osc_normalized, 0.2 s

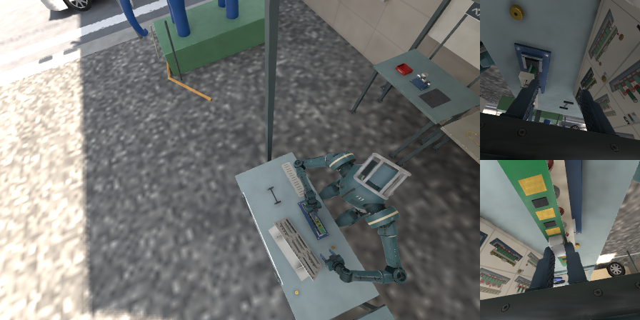R 348 28 129, 0 61 -79, -100 0 0, 17. L 420 279 156, 0 -61 -79, 100 0 -1, 60. Base. Camera 812 148 1743, -7 -45 -89, -92 37 -12

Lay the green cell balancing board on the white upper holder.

[-0.032, 0.002, -0.015, 0.000, -0.021, -0.001, 0.78, 0.000, 0.000, 0.000, 0.000, 0.000, 0.000, -0.08, 0.000, 0.000, 0.000]
